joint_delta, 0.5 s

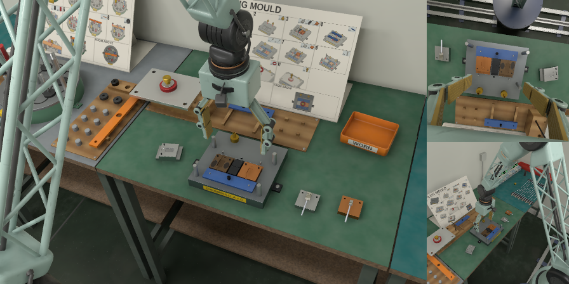R joints 10 29 123 1 26 -11, 640 -103 872, 2 0 -100, -1 100 0, 149. Torso joints 34. Base. Camera -55 -458 1672, 60 36 -72, 44 -90 -9

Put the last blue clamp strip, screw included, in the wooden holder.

R526508588492416481500 B500500500
